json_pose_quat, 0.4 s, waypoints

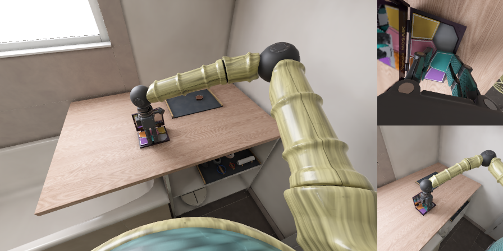R 665 96 37, 0 -1 -100, -98 -20 0, 44. Camera 132 -12 601, 71 -10 -69, -14 -99 0
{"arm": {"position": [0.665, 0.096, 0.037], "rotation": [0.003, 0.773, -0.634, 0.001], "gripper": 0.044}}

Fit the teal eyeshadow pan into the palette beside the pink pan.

{"arm": {"position": [0.665, 0.096, 0.036], "gripper": 0.059}}
